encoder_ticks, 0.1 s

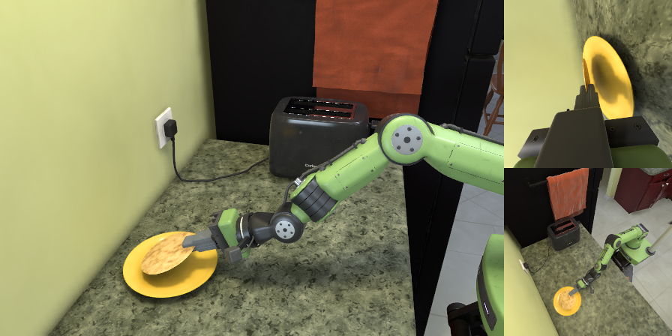R joints 2 67 27 73 14 -29 75, 722 107 63, 92 8 -37, -37 -3 -93, 3. Torso joints 251. Camera 382 751 678, 25 -82 -52, -96 -28 -3
2071,2814,2352,2882,2208,1718,2903,3,251

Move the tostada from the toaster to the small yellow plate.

2070,2824,2349,2880,2204,1712,2901,26,251
